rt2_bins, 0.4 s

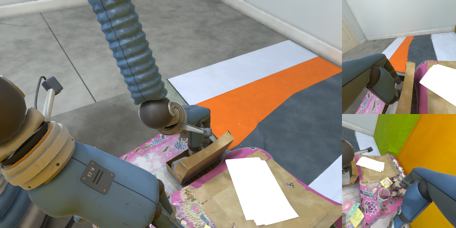R 687 -81 251, 0 0 -100, 100 0 0, 154, tips 26 -17 196, 37 167 198, 7 168 200, -22 168 194. L 798 300 59, 29 -1 -96, -13 -99 -2, 9, tips 27 -50 198, 29 -99 200, 11 -72 102, -18 -69 91. Camera 788 -278 741, -13 72 -69, 97 23 5

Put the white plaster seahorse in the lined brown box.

0 128 128 128 128 128 128 0 128 128 128 128 128 128 128 128 128 128 128 128 129 127 113 129 128 129 255 129 124 127 129 131 128 128 128 127 128 128 128
